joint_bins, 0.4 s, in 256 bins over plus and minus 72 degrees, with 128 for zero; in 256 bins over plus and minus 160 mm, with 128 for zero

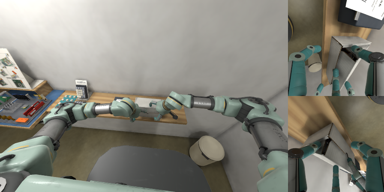R joints 74 32 -94 114 -150 76 130, 502 -41 93, 35 30 -89, -48 87 10, 89, tips 0 -52 147, 45 26 147, -47 26 147. L joints 57 34 -80 120 66 -102 -27, 491 93 70, 48 -12 -87, 71 64 30, 87, tips 0 52 146, 45 -26 147, -44 -26 147. Torso joints 458. Base. Head 6 46. Camera 106 8 645, 69 7 -72, 10 -100 0

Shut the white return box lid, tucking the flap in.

132 123 125 126 129 135 126 129 128 128 128 128 128 128 129 128 127 127 133 127 135 126 127 129 122 128 128 128 117 134 128 140 131 128 128 128 128 128 128 128
